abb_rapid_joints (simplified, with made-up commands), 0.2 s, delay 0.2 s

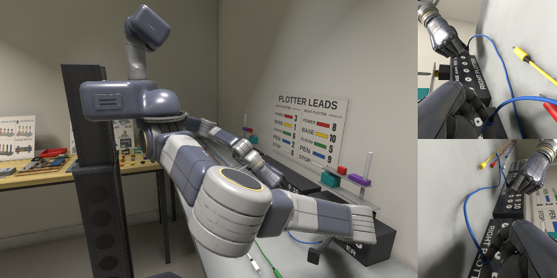R joints 76 84 -111 76 -32 46 43, 532 -357 45, 62 4 -78, -2 100 4, 1, tips 18 34 106, 19 57 108, 6 45 62, -10 44 55, -22 42 50. L joints 16 70 -97 87 40 -35 -14, 530 -110 47, 63 -4 -78, 3 100 -3, 2, tips 18 -35 106, 18 -57 108, 7 -46 62, -11 -43 55, -22 -42 51. Torso joints 528. Base. Camera 39 -736 486, 29 92 -27, 95 -30 -1
T_ROB_R: MoveAbsJ [75.8,83.8,-110.7,75.9,-32.2,46.3,43.1], v10, fine, tool0;
T_ROB_R: g_MoveTo 1.4;
T_ROB_R: Set_thumb [17.7,34.5,106.3];
T_ROB_R: Set_index [19.0,56.8,108.2];
T_ROB_R: Set_middle [6.5,45.0,62.3];
T_ROB_R: Set_ring [-10.1,43.5,55.4];
T_ROB_R: Set_little [-21.9,42.0,50.2];
T_ROB_L: MoveAbsJ [15.6,69.7,-96.5,86.9,39.7,-35.4,-13.7], v10, fine, tool0;
T_ROB_L: g_MoveTo 1.8;
T_ROB_L: Set_thumb [17.8,-34.5,106.4];
T_ROB_L: Set_index [18.4,-57.0,108.0];
T_ROB_L: Set_middle [6.7,-45.7,61.7];
T_ROB_L: Set_ring [-10.5,-43.2,55.0];
T_ROB_L: Set_little [-22.3,-42.1,50.5];
Set_torso [527.6];
Set_base [0.0,0.0,0.0];

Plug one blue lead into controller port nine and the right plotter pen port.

T_ROB_R: MoveAbsJ [75.7,84.0,-110.6,76.0,-32.2,46.2,43.4], v10, fine, tool0;
T_ROB_R: g_MoveTo 0.3;
T_ROB_R: Set_thumb [18.5,43.5,101.4];
T_ROB_R: Set_index [20.4,47.9,103.1];
T_ROB_R: Set_middle [6.4,44.9,62.2];
T_ROB_R: Set_ring [-10.2,43.7,55.0];
T_ROB_R: Set_little [-21.5,42.0,50.3];
T_ROB_L: MoveAbsJ [16.1,69.6,-96.7,87.2,39.8,-35.3,-13.9], v10, fine, tool0;
T_ROB_L: g_MoveTo 0.0;
T_ROB_L: Set_thumb [19.2,-43.9,101.4];
T_ROB_L: Set_index [19.8,-48.1,102.4];
T_ROB_L: Set_middle [6.7,-44.8,62.7];
T_ROB_L: Set_ring [-10.7,-43.3,54.7];
T_ROB_L: Set_little [-21.7,-42.1,51.3];
Set_base [0.2,0.0,0.0];
